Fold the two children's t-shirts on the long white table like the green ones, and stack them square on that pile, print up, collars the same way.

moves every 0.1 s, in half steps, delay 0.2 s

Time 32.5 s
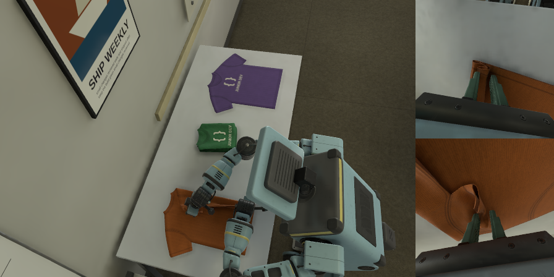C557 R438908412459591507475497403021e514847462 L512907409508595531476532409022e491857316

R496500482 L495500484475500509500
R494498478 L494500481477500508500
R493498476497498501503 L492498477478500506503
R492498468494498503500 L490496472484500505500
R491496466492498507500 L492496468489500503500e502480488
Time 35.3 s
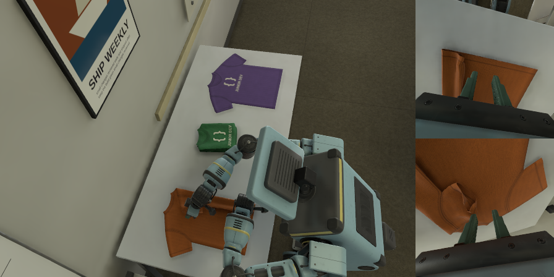C557 R441894406459591497478487403031e515841466 L507895390500600500474500403031e493841314

R547490578502502483500 L479490484
R551492571502500483500 L476492482
R554494561503500481500 L471492482
R564498550502500480500e521488550 L456494485500498500500
R576502541501500478500e525488550 L438494489e504500488
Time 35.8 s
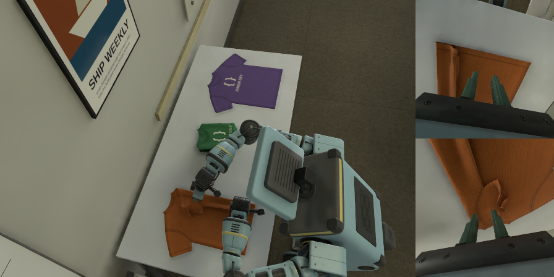C557 R451892424471596499476492403028e519838481 L503893387500600500474500403028e494841310

R591504533499500477500 L415496493e502500492
R600504525499500477497 L400496496500500500497
R599500510499500477497 L393496497
R594502499500500479500 L394498495
R582504478500500487500 L395500493
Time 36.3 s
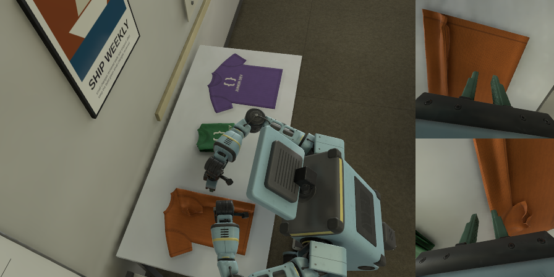C557 R476892435492600500475498403025e527836497 L481892383501600500475500403025e494842308

R570504458e498490495 L395502493e494502524
R560506435e487486470 L396506491e495498531
R552510421e477490458 L398508490501500503500
R542510414 L409508492
R533510413 L420510493
